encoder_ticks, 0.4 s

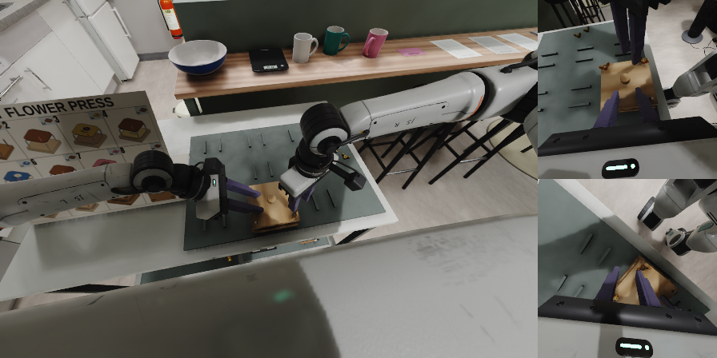R joints 91 40 -104 127 -98 79 -123, 334 -133 78, 0 0 -100, -50 86 0, 38. L joints 69 44 -92 119 -100 42 -18, 355 -17 76, 0 -67 -74, -100 -1 0, 38. Torso joints 374. Base. Head -10 57. Camera 137 -12 529, 53 -10 -84, -18 -98 0
3078,2506,867,3488,935,2945,646,38,2832,2544,997,3406,914,2531,1844,38,374,0,0,2048,1929,2701

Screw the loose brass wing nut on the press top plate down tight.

3075,2552,856,3574,907,2953,688,38,2826,2537,986,3399,895,2537,1854,38,373,0,0,2048,1930,2700
